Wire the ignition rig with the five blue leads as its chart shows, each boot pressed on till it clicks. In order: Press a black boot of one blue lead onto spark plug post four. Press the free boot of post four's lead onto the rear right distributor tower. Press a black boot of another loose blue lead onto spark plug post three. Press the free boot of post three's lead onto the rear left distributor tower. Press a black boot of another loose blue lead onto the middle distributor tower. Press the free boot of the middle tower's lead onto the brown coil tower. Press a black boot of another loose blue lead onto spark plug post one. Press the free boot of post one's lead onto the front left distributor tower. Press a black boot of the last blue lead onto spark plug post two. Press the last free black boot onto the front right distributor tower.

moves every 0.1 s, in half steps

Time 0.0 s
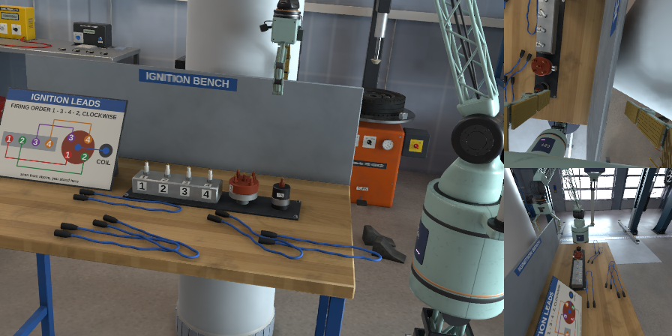C520 R531592701500600500515500599176e618447648

hold
R500500500 B495500500
B484500500
B469500500
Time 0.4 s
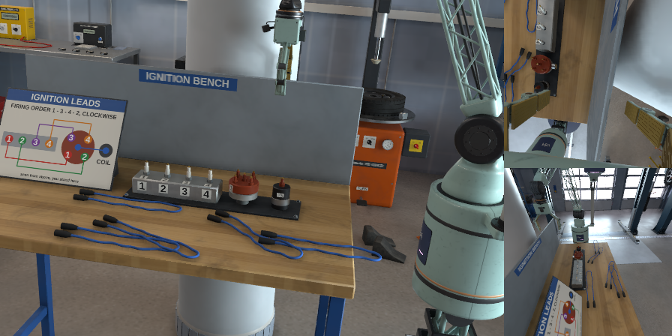C520 R535592701501600500515500599176e620447648

B456500500
B449500499
B450500499
B457500500
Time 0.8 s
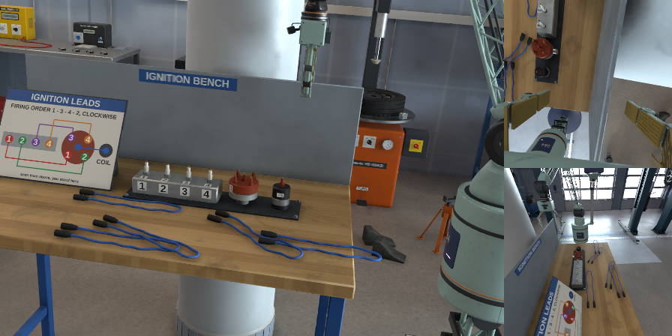C520 R556592698500600500515500599176e640447645

B470500500
B486500500
hold
hold
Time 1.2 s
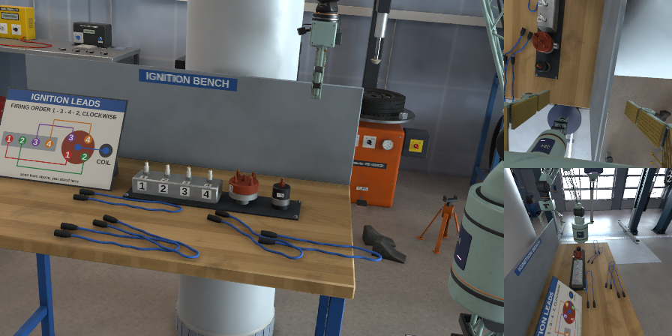C520 R561592697499600500515500599176e649447643

hold
hold
hold
R500488498
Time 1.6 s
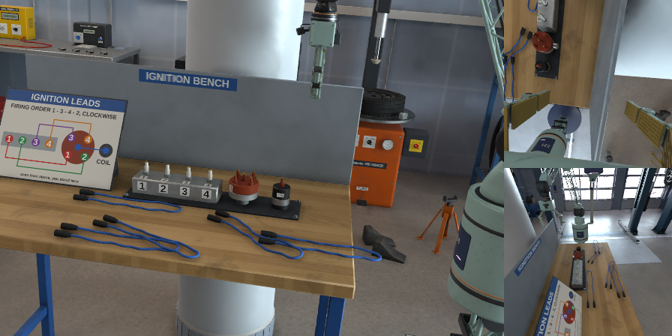C520 R561592697500600500515500599176e648447643

R500474496
R497450492
R493432487
R481422468
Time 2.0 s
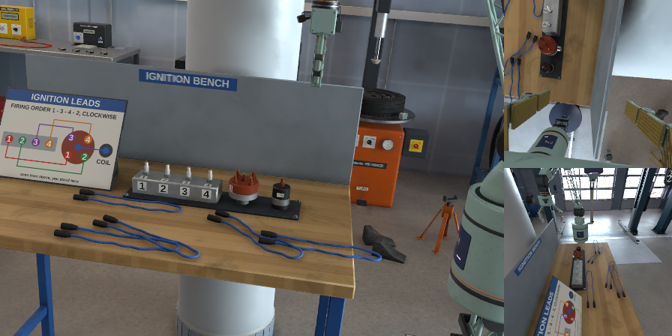C520 R560580694499600500515500599176e652445640

R465432447
R447458428500496500500
R440482417498492504460
R436498411497492512460
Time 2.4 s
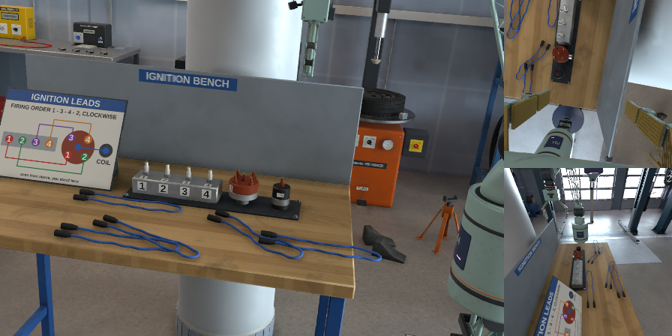C520 R551572681498600501513499599176e652444634

R436506411496494522460
R436514413495500531460
R438522417493506537460
R441534421493510539460
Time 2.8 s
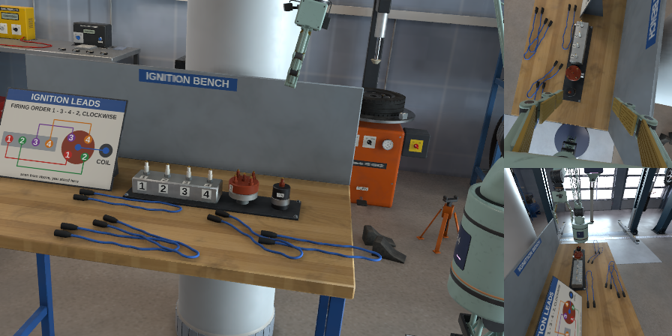C520 R537574663481598500512502599126e654442627

R443544423493512539460
R445556429493514537460
R448566432493516533460
R452574436495516531460
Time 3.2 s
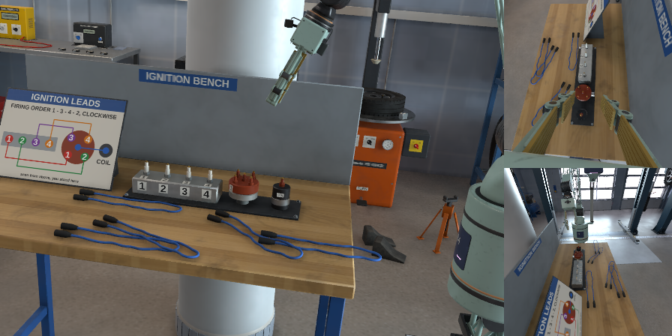C520 R524588646457590501523510597061e654442623

R454580440496518526466
R459582444498518524500
R461580443500516522500
R461578447504516520500
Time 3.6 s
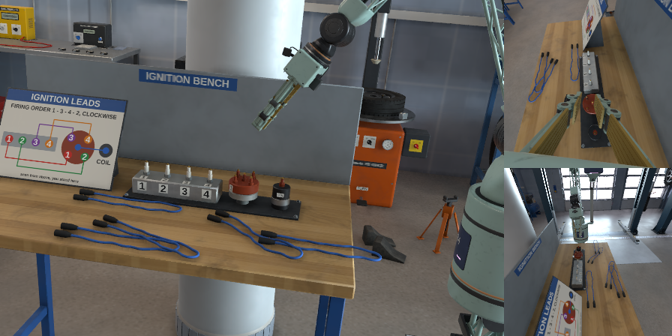C520 R515606635443582507533515593034e641446619

R461572447508516517500
R461570443512514517500
R461578445514514517500
R459584447516514519500
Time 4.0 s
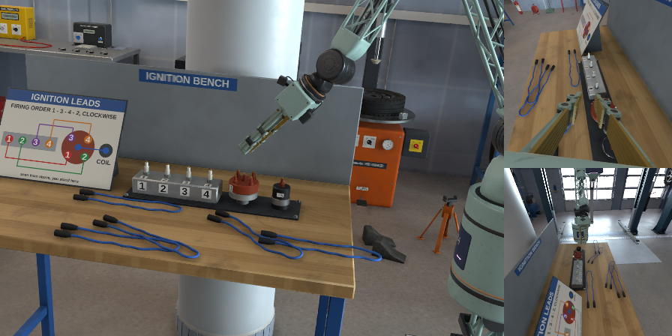C520 R506621624436574521542512590034e622455610

R461586447518512518500
R466586453519510514500
R470590459519508510500
R475588466515506507500
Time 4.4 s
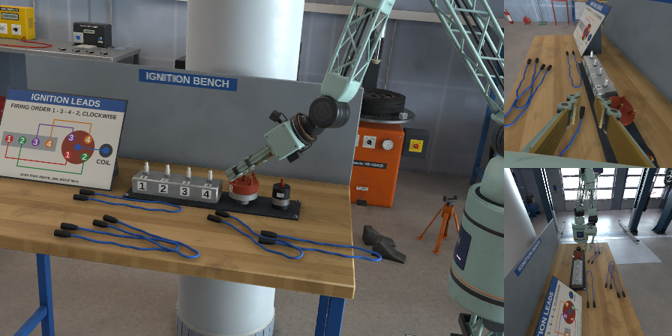C520 R499640614432565534547504588034e599472594

R484578477510504503500
R491564489
R497552492504500498500
R498538496
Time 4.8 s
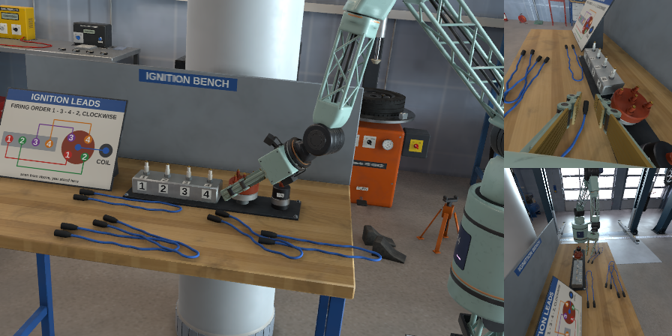C520 R497652612432563538549500587034e586484587

R500526498
R500514502
hold
hold
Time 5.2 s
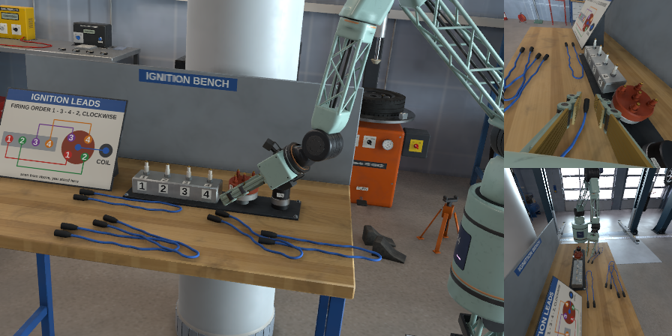C520 R497655612432563538549500587034e584487586

R500502500
R496510502
R491518507500498500500
R485532509
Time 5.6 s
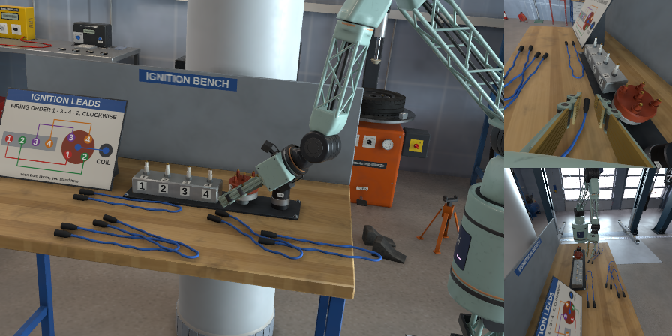C520 R495657613432563537548500588034e582489587

R485542509500498500500
R488540505500498500500
R496532502
R498522500
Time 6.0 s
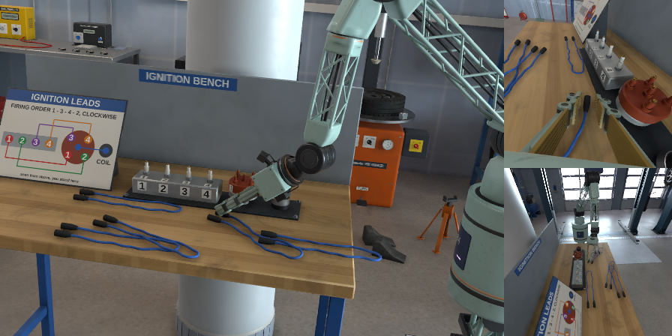C520 R493665614432564537547500588034e576496587

R500518500
hold
hold
R500500500
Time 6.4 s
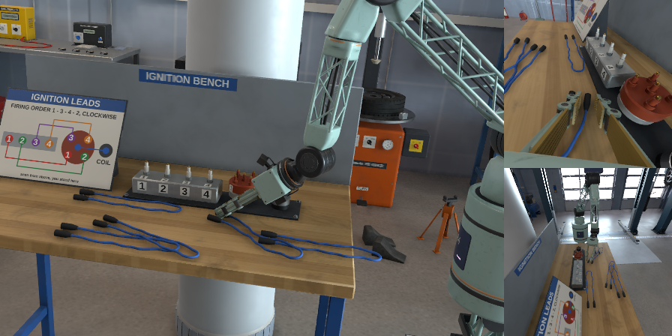C520 R493667614432564537547500588034e574498587

R500500500500500500466
hold
hold
hold
hold
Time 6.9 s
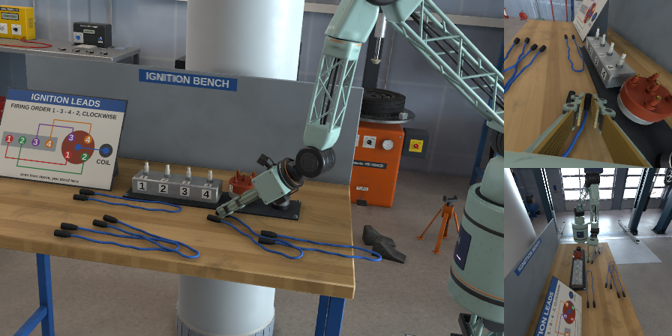C520 R493667614432563537547500588017e575498587

hold
hold
hold
hold
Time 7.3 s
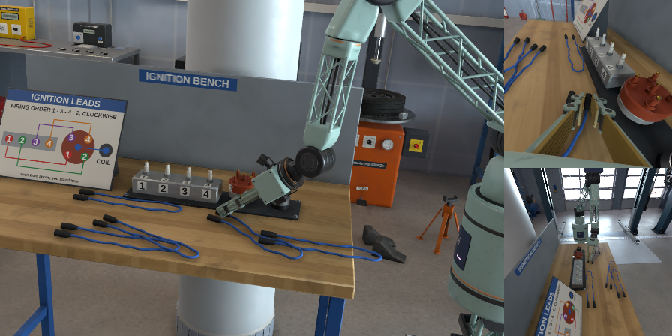C520 R493667614432563537547500588016e574498587

R500490500
R498476500
R496456502498498498500
R493446507494496497500
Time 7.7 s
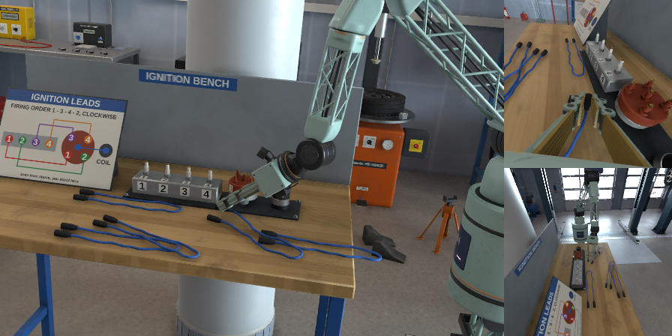C520 R493661614432564536547500588016e578494588

R489444509489488489500
R487452509486480481500
R487460509486474477500
R489466509488470475500
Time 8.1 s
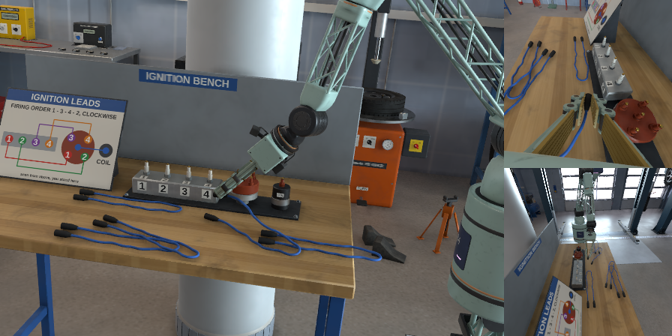C520 R490651616437574522534502594016e588481599

R489470511490468475500
R491472511492468475500
R491474509494468474500
R489474509496466476500
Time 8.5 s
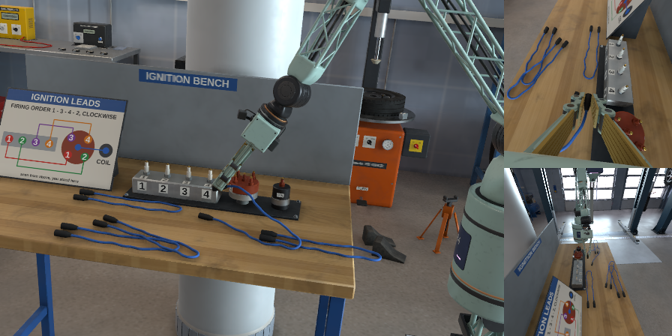C520 R488645618448585505512501599016e595474611

R487476507498468478500
R487476507502470480500
R489478507506470479500
R487480509506470479500
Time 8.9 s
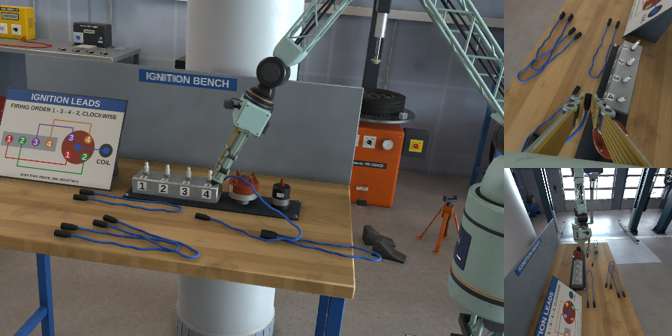C520 R486641620462592497489498599016e596474617

R489480509506470477500
R489480509508470477500
R489482509510470479500
R487482509512472479500
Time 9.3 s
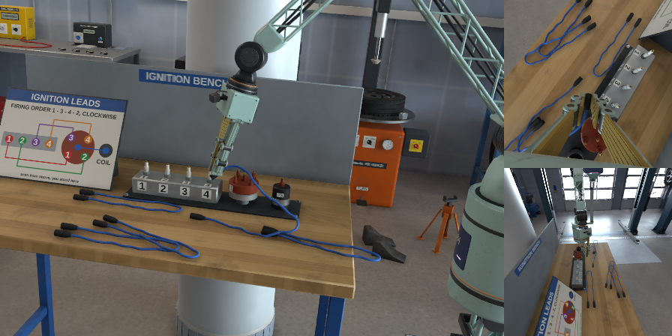C520 R483636622478598496467496594016e592477618

R489482509514472479500
R489484509514472479500
R489484509516474476500
R489484509518474476500
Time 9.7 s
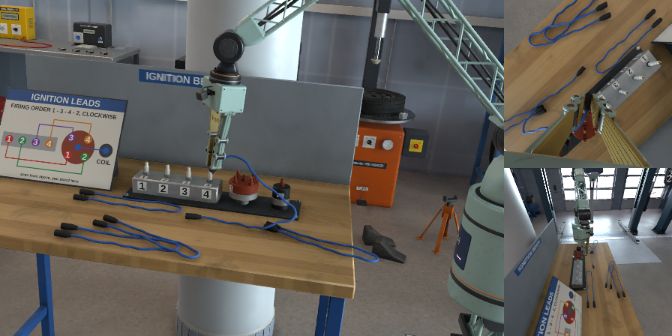C520 R481632624494600503448494585016e586483616

R489484509520474476500
R489482509520476476500
R487484509520478474500
R487486509522480474500
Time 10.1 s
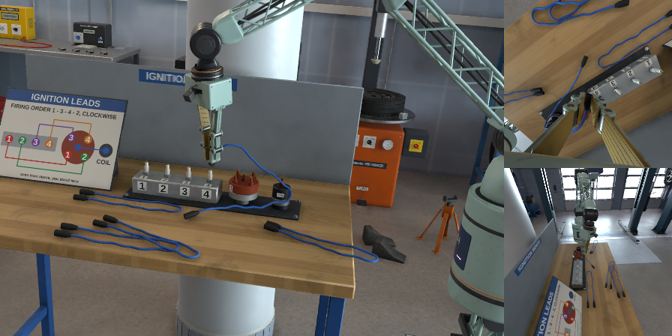C520 R479628626508599514434495575016e577492612

R489486509524482474500
R489484509526482472500
R487484513526484472500
R486486517527486469500
